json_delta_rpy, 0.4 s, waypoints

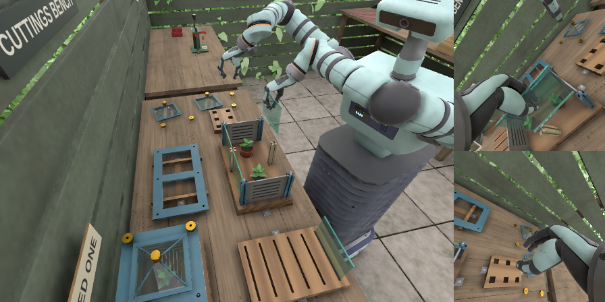R 476 -383 291, 0 0 -100, 71 -70 0, 29, tips 13 19 104, 20 60 105, 6 60 105. L 417 -181 256, 3 0 -100, -96 26 -3, 0, tips 13 -32 104, 20 -46 105, 5 -45 106. Base. Camera 860 359 690, -32 -65 -69, -89 45 -1

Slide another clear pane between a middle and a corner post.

{"right": {"position": {"x": 0.6, "y": 1.2, "z": 0.2}, "thumb": {"thumb_x": 0.2, "thumb_y": 0.1, "thumb_z": 0.1}, "index": {"index_x": 0.5, "index_y": -0.2, "index_z": 0.0}, "middle": {"middle_x": 0.0, "middle_y": -0.4, "middle_z": 0.0}}, "left": {"position": {"x": -0.1, "y": -4.3, "z": -22.5}, "rotation": {"roll": -0.4, "pitch": 0.0, "yaw": -0.1}, "thumb": {"thumb_x": 0.9, "thumb_y": -6.9, "thumb_z": -2.2}, "index": {"index_x": -0.7, "index_y": 3.2, "index_z": -1.1}, "middle": {"middle_x": -0.6, "middle_y": 3.3, "middle_z": -1.4}}, "base": {"forward": 0.1, "left": 0.0, "turn_left": 0.0}}
